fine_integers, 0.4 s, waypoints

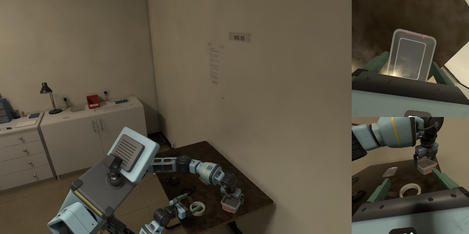R 524 189 127, 50 86 -10, 86 -51 0, 110. L 724 368 46, 7 36 -93, 98 -21 -1, 110. Camera 886 -737 1084, -38 84 -39, 92 39 -7
52397,18895,12691,-16798,-9602,-15179,11000,72391,36769,4567,-22290,-18035,-4139,11000

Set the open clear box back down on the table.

52399,18889,12690,-16734,-9680,-15131,11000,72452,36758,8531,-22289,-18043,-4133,11000
